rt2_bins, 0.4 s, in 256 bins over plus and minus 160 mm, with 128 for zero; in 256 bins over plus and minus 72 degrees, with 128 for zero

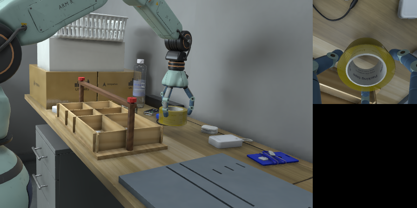R 574 186 91, 0 0 -100, -2 -100 0, 97, tips 0 -54 146, 49 30 146, -50 30 146. Base. Camera -61 -661 325, 54 82 -20, 84 -54 6

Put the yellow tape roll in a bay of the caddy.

0 104 180 167 127 128 142 107 128 128 128 128 128 128 128 128 128 128 128 128
